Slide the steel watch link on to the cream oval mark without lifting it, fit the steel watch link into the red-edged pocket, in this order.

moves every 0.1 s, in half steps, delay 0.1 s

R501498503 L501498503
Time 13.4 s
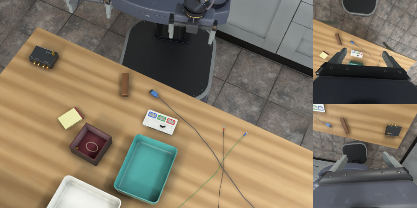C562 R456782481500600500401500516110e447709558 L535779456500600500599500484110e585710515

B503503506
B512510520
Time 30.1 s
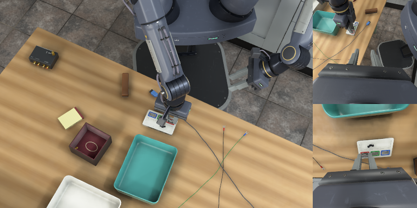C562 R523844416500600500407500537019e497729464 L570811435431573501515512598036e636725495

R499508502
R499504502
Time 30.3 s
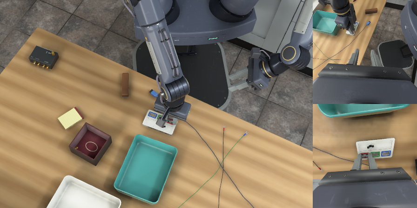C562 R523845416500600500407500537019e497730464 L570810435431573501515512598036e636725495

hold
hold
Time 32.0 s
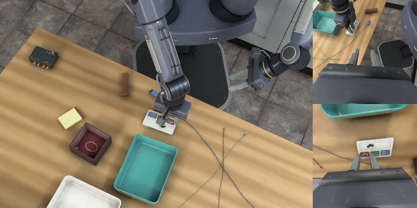C562 R523840416500600500407500537027e496727466 L570811435431573501515512598036e636725495

R499424502
R499426502
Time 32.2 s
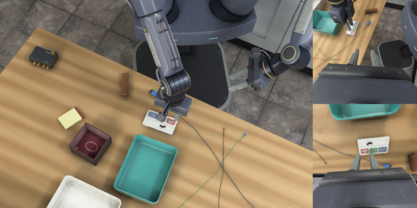C562 R523831416500600500407500537027e494724470 L570810435431573501515512598036e636725495

R500444500
R500466500
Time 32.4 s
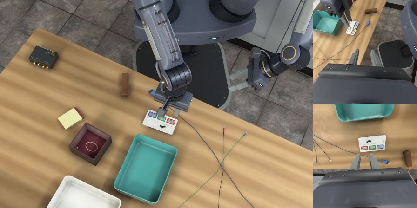C562 R523825416500600500407500537027e493721473 L570810435431573501515512598036e636725495

R499486502
hold
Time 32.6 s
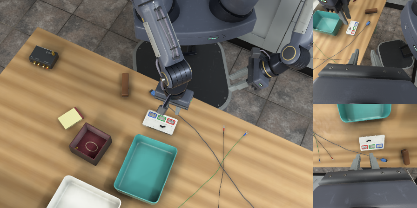C562 R523823416500600500407500537027e493721474 L570810435431573501515512598036e636725495

hold
hold
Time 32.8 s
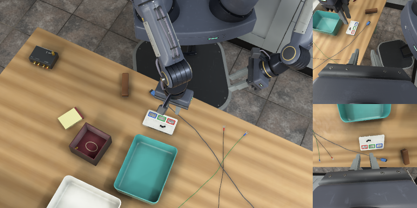C562 R523823416500600500407500537027e493721474 L570810435431573501515512598036e636725495

hold
hold
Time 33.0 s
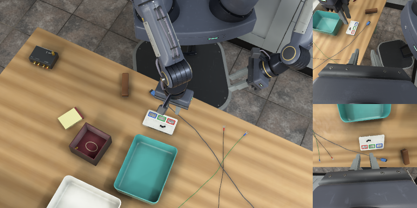C562 R523823416500600500407500537027e493721474 L570810435431573501515512598036e636725495

hold
hold
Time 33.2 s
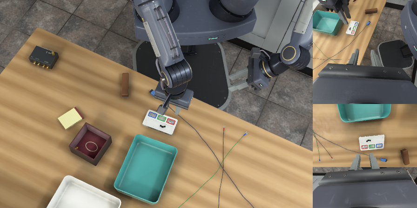C562 R523823416500600500407500537027e493721474 L570810435431573501515512598036e636725495

hold
hold
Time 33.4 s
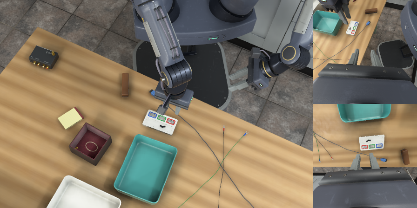C562 R523823416500600500407500537027e493721474 L570810435431573501515512598036e636725495

done
